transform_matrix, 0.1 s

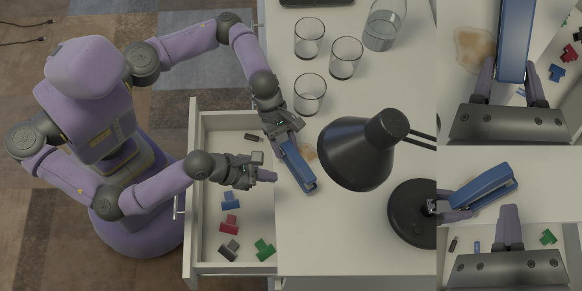R 503 200 255, 54 67 -52, 78 -63 0, 0. L 457 298 189, 61 -15 -78, -24 -97 0, 35. Camera 769 -104 1218, -38 25 -89, 66 75 -7
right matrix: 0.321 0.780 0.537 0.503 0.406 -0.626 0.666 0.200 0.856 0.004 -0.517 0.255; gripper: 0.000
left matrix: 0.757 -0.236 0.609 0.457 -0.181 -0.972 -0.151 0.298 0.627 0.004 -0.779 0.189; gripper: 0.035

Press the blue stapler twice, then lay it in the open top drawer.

right matrix: 0.322 0.780 0.537 0.503 0.406 -0.626 0.666 0.200 0.856 0.004 -0.518 0.255
left matrix: 0.720 -0.369 0.588 0.455 -0.286 -0.929 -0.233 0.292 0.632 0.000 -0.775 0.187; gripper: 0.000
